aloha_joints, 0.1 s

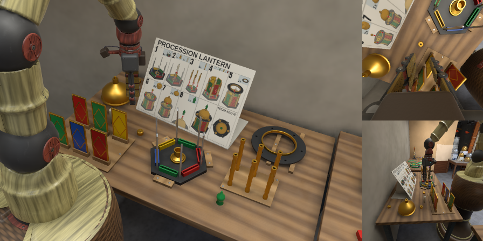R joints -16 6 32 104 0 39 66, 499 130 190, -1 -1 -100, -77 -64 1, 36. Torso joints 244. Base. Camera -234 -559 929, 64 42 -65, 58 -81 4
[-0.273, 0.110, 0.553, 1.810, -0.007, 0.674, 1.154, 0.27, 0.244, 0.000, 0.000, 0.000]

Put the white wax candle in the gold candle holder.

[-0.374, 0.179, 0.564, 1.755, 0.006, 0.643, 1.245, 0.27, 0.244, 0.000, 0.000, 0.000]
